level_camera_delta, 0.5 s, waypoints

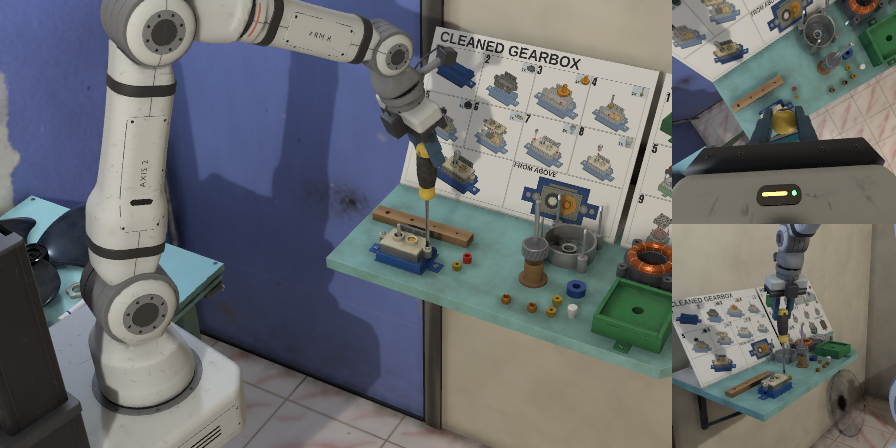R 101 884 1431, 31 93 19, 53 0 -85, 31. Camera 1108, -3 58 82, 100 5 0

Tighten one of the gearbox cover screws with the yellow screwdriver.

R501500499500493500491
